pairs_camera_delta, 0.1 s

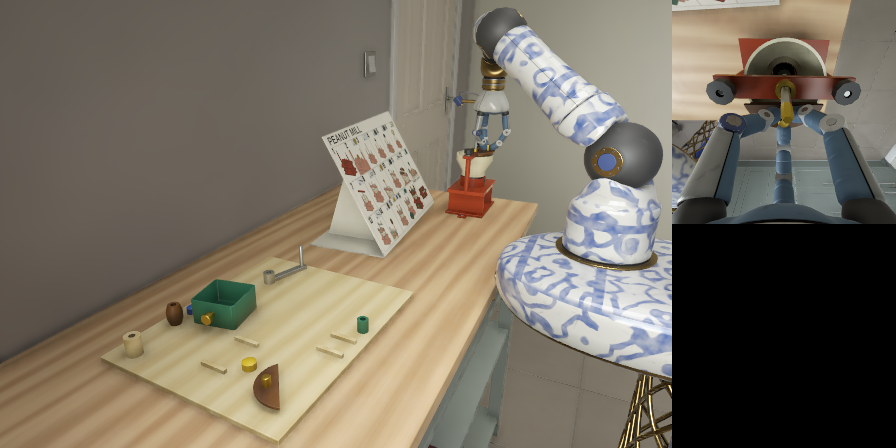R 418 -218 1365, 1 93 37, 85 -20 49, 9, tips 0 -11 145, 10 5 146, -13 7 144. Base. Camera 475, -2 -94 -35

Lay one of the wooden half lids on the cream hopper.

position x=-3 y=+2 z=+3 grip=-9 thumb thumb_x=+0 thumb_y=+4 thumb_z=-2 index index_x=-4 index_y=-2 index_z=-2 middle middle_x=+6 middle_y=-4 middle_z=-3
